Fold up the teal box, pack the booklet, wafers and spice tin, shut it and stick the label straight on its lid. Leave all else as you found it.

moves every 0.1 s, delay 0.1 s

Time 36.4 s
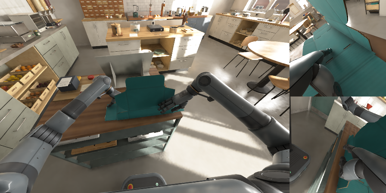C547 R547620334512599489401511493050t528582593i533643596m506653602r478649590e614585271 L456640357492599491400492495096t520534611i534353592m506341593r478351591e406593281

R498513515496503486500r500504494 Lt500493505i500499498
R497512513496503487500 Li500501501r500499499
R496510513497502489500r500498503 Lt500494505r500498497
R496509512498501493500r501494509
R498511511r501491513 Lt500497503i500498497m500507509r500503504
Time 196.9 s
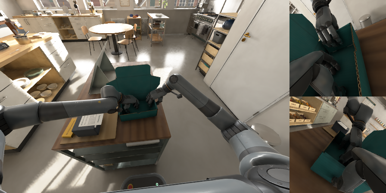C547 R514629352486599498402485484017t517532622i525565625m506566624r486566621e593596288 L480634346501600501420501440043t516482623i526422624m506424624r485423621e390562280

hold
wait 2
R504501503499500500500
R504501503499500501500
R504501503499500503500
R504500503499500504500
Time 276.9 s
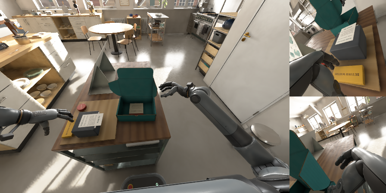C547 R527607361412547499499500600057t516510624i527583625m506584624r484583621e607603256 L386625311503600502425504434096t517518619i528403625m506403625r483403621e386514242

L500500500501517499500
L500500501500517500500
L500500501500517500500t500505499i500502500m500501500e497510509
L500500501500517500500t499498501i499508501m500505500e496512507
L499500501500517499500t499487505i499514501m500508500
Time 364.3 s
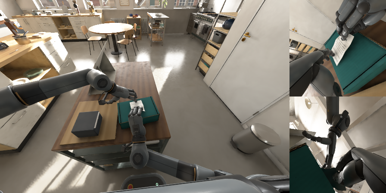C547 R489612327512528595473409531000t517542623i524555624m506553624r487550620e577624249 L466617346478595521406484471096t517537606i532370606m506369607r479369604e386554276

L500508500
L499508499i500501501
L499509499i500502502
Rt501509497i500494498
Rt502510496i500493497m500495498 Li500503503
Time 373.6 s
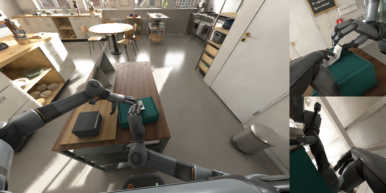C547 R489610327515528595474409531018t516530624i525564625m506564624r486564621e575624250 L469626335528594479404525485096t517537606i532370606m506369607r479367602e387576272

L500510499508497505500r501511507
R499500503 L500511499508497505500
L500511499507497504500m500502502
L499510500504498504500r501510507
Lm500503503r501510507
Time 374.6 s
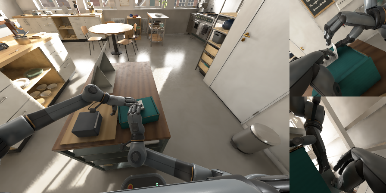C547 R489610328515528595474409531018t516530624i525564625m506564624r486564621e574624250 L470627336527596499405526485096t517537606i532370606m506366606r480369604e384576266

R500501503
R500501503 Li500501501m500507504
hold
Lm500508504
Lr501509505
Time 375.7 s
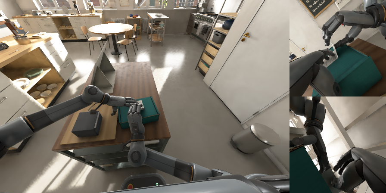C547 R489610328515528595474409531018t516530624i525564625m506564624r486564621e574624251 L470628336527596505405527485096t517537606i532369606m506367606r480371605e383576265

R501501498 Lm500510506r501506504
R501501498
R501501499 Li500502502
R501500499 L498511500i500503502m500511507
R501500498 Lm500512507r501505504
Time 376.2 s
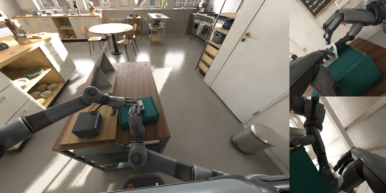C547 R489611327515528595474409531018t516530624i525564625m506564624r486564621e575624250 L470628336527596505405527485096t517537606i532369605m506367606r480370605e383576265

R501501498
R501501498 Lm500512507r501505503
R501501498 Li500503502m500513507
R500501499 Lr500504502
Li500503503
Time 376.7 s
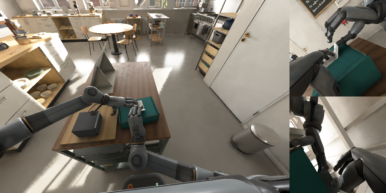C547 R490610325515528595475409531018t516530624i525564625m506564624r486564621e576624248 L470628336527596505405527485096t517537606i532370606m506367606r480371605e383576265

Lm500514508
hold
Rt501500500 Lr500503502
R500501501 Lm500515508
R500501500 Li500504502r500502502
R501501499
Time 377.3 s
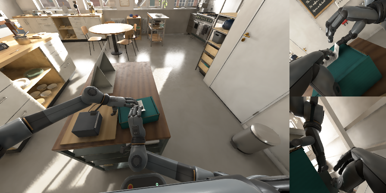C547 R490610324515528595474409531018t517530624i525564625m506564624r486564621e576624248 L470627336527596505405527485096t517537606i532370606m506367607r480371605e383576265

R501501498 Lm500516508r500502501
R501501498 Lr500502501
R501500498
R501500498 Lm500517508r500501501
R501501497
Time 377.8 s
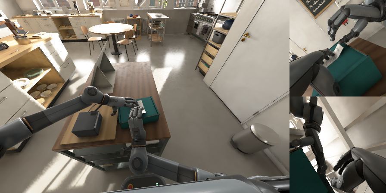C547 R490610322515528595474408531018t517530624i525564625m506564624r486564621e577624247 L470627336527596505405527485096t517537606i532370606m506368607r480371605e383576265

R501501497
R502501496 Lr500501500
R503501495 Lr500501500
R503500494 Lm500518509r500500501
R503499494 Lr500499500
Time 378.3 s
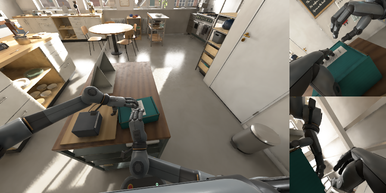C547 R492610318515528595475408531018t517530624i525564625m506564624r486564621e578624245 L470627336527596505405527485096t517537606i532370606m506368607r480370605e383576265

R504500493
R503501494
R502501496 Lm500519509
R502500499
R501500500
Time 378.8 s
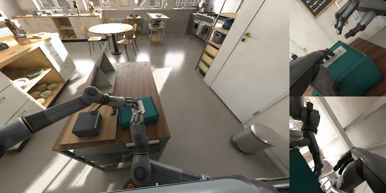C547 R493610315515528595475408531018t517530624i525564625m506564624r486564621e580623243 L470627336527596505405527485096t517537606i532370606m506368607r480369604e383576265

Li500503503m500520509
hold
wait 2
R503497503t500497500i500503500m500503500r500503500 L497509500
R507493504t500492500i501508500m500508500r499509500 L497505500m500521509
R510489504t500487500i501513500m500513500r499511500 L497500500497500505500
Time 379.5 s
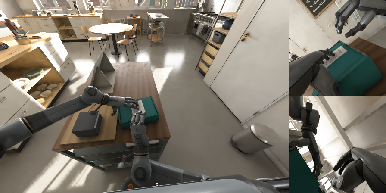C547 R494609315515528595474408531021t517528624i525566625m506566624r486566621e582622243 L470627336527596505405527485096t517537606i532370607m506368607r480369604e383575265

R512485504t500483500i502516500m500516500r499512500 L497496500497500505500i500503501
R514484504t500482500i502517500m500517500r499514501 L498494497i500500499
R514484504t500482500i502517500m500518500r499516501 L500494492497499504500i500498498m500512505
R515485504t500482500i501515500m500518500r498519500 L503496485497498504500i500497498m500506502
R517486504t500483499i501514500m500518500r498521499 L505498479498497504500m500502501
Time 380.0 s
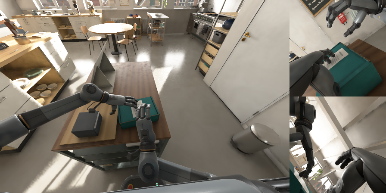C547 R501601317515529595474409532072t517503624i528591625m506591625r484588622e588620242 L470623334523597502404523483096t517537606i532372607m506383614r480369604e381571264

R519489504t500488498i501510499m500513500r499513499 L506500477498497503500m500497499
R520491505i501508498r499508499 L506502479498498502500m500494498
R520492506t500497499 L504506487m500494498
R520492507500501500500 L501510495m500492497
R520493506r500501500 L500513499m500492497
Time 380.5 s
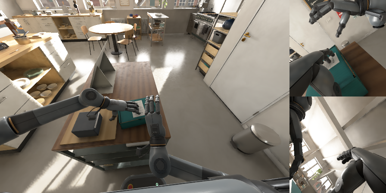C547 R513595320515528595474409532096t517487622i529606623m506607625r482606621e598614241 L473624324520598501404520479096t517537606i532371607m506375610r480369604e379569261

R521493506 L500515499499500501500m500494497
R521492507 L500514500m500498499
R520492507 L500512500
R517494506e515485501 L501511500m500504503
R513497505e512488502 Lm500505504
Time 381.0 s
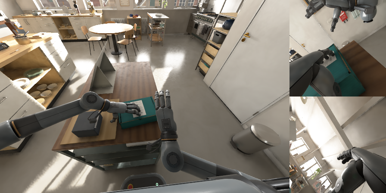C547 R522591323515528595474409532096t517487622i529606623m506607625r482607621e607606241 L473627325523597502405523479096t517537606i532369605m506364604r479368603e379571260

R508498504 Lm500506504
Lm500507505r500503502
Lm500508506
Li500502502m500509506r500503503
Lr500503503
Lm500510507r500504503
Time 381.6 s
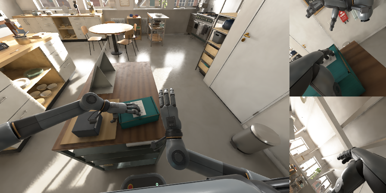C547 R525590324515528595475409531096t517487622i529606623m506607625r482607621e609604241 L473627325524597503405524479096t517537606i532370606m506366605r479369604e379571259

R501501502 Lm500511507
L500509500i500502501m500511507
Li500502501m500512507
Lm500512507
Lm500513507
Lm500513508
L499509500498500506500m500514508
L499509500499500506500
L500509500501500507500m500515508
L499507500503499507500
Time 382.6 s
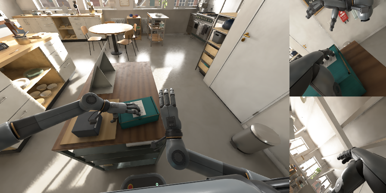C547 R525590324515528595475409531096t517487622i529606623m506607625r482607621e609604241 L473627325523597507405524480096t517537606i532371606m506367606r480371605e379571259

L499503500502499506500m500515508
L499496500500500506500
L501491502i500500501m500514507r500499499
L506489503499500506500i500499500r500498499
L510492504499500506500i500499499m500506502r500498499
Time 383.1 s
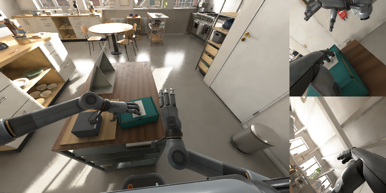C547 R525590323515528595475409532096t517487622i529606623m506607625r482607621e609604241 L474623325517598509404519479096t517537606i532371607m506379613r480371605e379567260

L514497505499500505500m500500501
L512504503499500503500m500490495
L505511501499500502500m500489495
L501515500m500490494
L500515500m500494497
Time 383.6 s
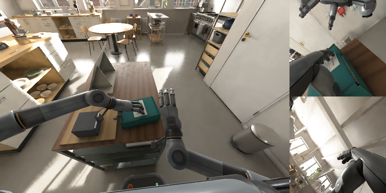C547 R525590324515528595475409531096t517487622i529606623m506607625r482607621e609604241 L479625326514599508403515479096t517537606i532369606m506366605r480370604e382567266

L500513499498500501500
L500510500496501501500m500501502
L501508500492501501500i500503502m500503502r500501500
L501507500489502501500t500500499i500503503m500505503
R501501502 L501507500488502500500i500503503m500506504
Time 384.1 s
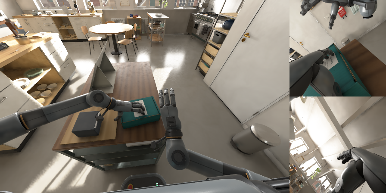C547 R525590324515528595474409531096t517487622i529606623m506607625r482607621e609604241 L479626326517599500404516479096t518537606i532369605m506364604r479368602e383570267

L500507500488502501500t499500500m500507505r500502502
L500505500490502502500t498500500i500503502m500508506r500503503
L500503500m500509506
L500498500496501503500i500500499m500510506r501505504
L500492500r501505504
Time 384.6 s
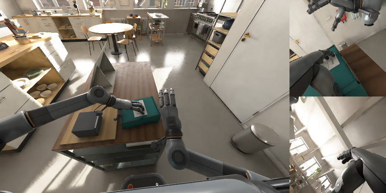C547 R525590324515528595475409532096t517487622i529606623m506607625r482607621e609604241 L478625326519598489404517479096t517537606i532372608m506367607r479368603e384571268

L498489505i500498499m500508504
L496490514
L494494520m500497499r500498499
L494499523m500495497
L495505519t501500500m500495497
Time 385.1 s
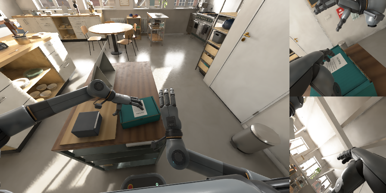C547 R525590324515528595475409532096t517487622i529606623m506607625r482607621e609604241 L476621334517598487403514479096t516537606i532370606m506371608r480370605e386569273

L497510510r500499499
L499513503
L500513500
L499514499500500501500
L500513500500500502500r500502502
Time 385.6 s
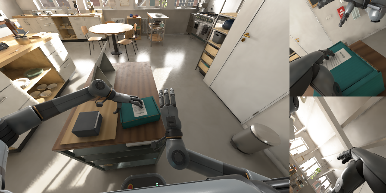C547 R525590324515528595475409531096t517487622i529606623m506607625r482607621e609604241 L476625337519598489404516479096t517537606i532370607m506366605r479367602e388573274

L501512500502499504500m500504504r500504503
L501511500505499505500m500505505
L501511499507498506500t499500500m500506505r501505504
L501510499508498507500m500508506r501505504
L501510499507499506500m500509506
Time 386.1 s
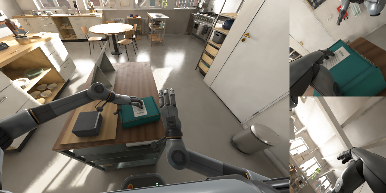C547 R525590324515528595474409531096t517487622i529606623m506607625r482607621e609604241 L476626337517598503404517480096t516537606i532369606m506364605r479368603e385571271

L501509500504499505500r500504503
L501505500501499505500t501500500i500502501m500510506
L501498500m500511506
L501495500m500511506
L500497500m500510505r500499500
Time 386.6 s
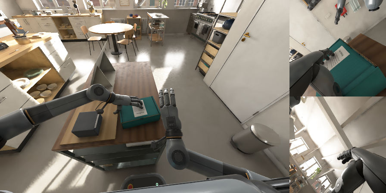C547 R525590324515528595475409532096t517487622i529606623m506607625r482607621e609604241 L476624337514599508403516480096t517537606i532371606m506370608r480372606e384569269

Lm500507503r500498498
L499501499m500505502r500498498
Lm500504502
L496500498500499501500m500503502
L492496497500498500500m500502501
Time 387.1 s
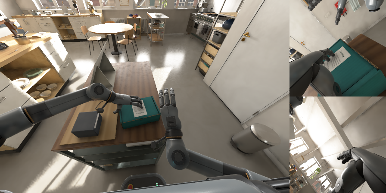C547 R525590324515528595475409532096t517487622i529606623m506607625r482607621e609604241 L475623336513599508403515479096t517537606i532371606m506373610r480370604e384568269

L486494495500498499500m500501501
L480497492500498498500i500499500m500497498
L478503491500497497500m500495497
L482506493501497497500
L489510496
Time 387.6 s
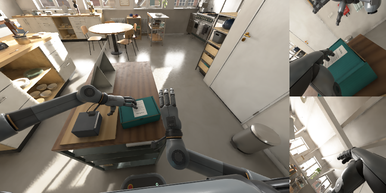C547 R525590324515528595475409532096t517487622i529606623m506607625r482607621e609604241 L466623333517598510405519475096t517537606i532370606m506370608r480370604e379567260

L496513498
L499513500m500499500
L500513499i500501500
L500512499498500501500m500502502
L500510499495501501500m500504503
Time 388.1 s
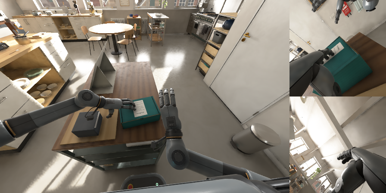C547 R525590324515528595474409531096t517487622i529606623m506607625r482607621e609604241 L465627333520597511406522474096t517537606i532368604m506365604r479369603e379570258

L500508500491502501500i500504503m500506504
L500507500488502501500m500507505
L500507500488503502500i500504503m500508505
L500507500488503502500m500508506r500502502
L500506499490502502500i500503502m500509506
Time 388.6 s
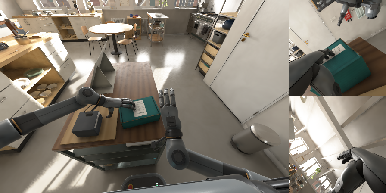C547 R525590324515528595475409531096t517487622i529606623m506607625r482607621e609604241 L465627333525597496406523475096t517537606i532371607m506365605r479367602e381572262

L500503499493501503500m500510506r500503503
L501498498i500499499m500510506r500504504
L500492498m500510506
L501489493i500498499r500503503
L504491485
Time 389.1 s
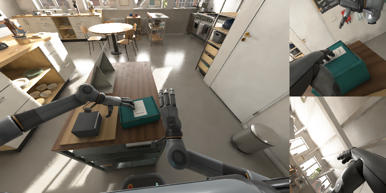C547 R525590323515528595475409532096t517487622i529606623m506607625r482607621e609604240 L465623330523597490405520474096t517537606i532371606m506375611r480371606e380570262

L506495479m500497498r500499499
L506500477499500501500m500494496
L505504482
L503509490m500497498r500499499
L501513497
